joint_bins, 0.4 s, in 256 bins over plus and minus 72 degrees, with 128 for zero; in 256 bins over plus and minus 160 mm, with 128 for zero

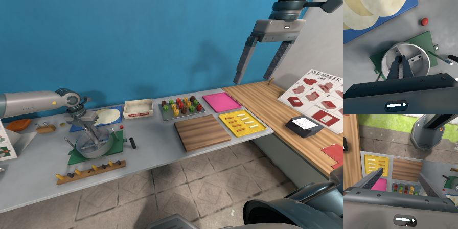R joints -6 129 23 108 -49 90 -152, 442 -427 419, 0 0 -100, 0 100 0, 128. L joints 103 40 -120 90 -80 69 31, 658 288 67, 0 0 -100, -25 -97 0, 12. Torso joints 704. Base. Camera 135 -24 599, 72 -21 -67, -28 -96 0

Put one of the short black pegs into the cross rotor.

128 128 128 128 128 128 128 255 127 128 128 128 128 127 128 53 128 128 128 128
